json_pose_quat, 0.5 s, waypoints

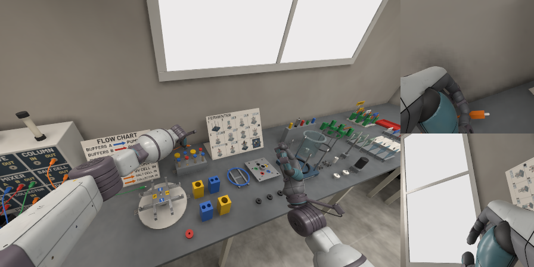R 526 -316 1194, 27 55 79, 92 -38 -6, 6, tips 24 39 133, 26 78 135, 8 54 93. L 968 52 846, 8 -20 -98, -93 -36 0, 0, tips 24 -49 133, 29 -63 136, 9 -55 80. Base. Camera 151 -6 1537, 81 -6 -58, -7 -100 0
{"right": {"position": [0.526, -0.316, 1.194], "rotation": [0.535, -0.284, -0.159, -0.780], "gripper": 0.006, "thumb": [0.024, 0.039, 0.133], "index": [0.026, 0.078, 0.135], "middle": [0.008, 0.054, 0.093]}, "left": {"position": [0.968, 0.052, 0.846], "rotation": [0.060, 0.819, -0.564, 0.091], "gripper": 0.000, "thumb": [0.024, -0.049, 0.133], "index": [0.029, -0.063, 0.136], "middle": [0.009, -0.055, 0.080]}, "base": [0.000, 0.000, 0.000]}

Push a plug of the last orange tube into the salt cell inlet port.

{"right": {"position": [0.526, -0.315, 1.193], "index": [0.027, 0.078, 0.135]}, "left": {"position": [0.965, 0.051, 0.859], "rotation": [0.061, 0.816, -0.566, 0.094], "gripper": 0.001, "thumb": [0.025, -0.052, 0.131], "index": [0.029, -0.059, 0.133], "middle": [0.009, -0.055, 0.085]}}
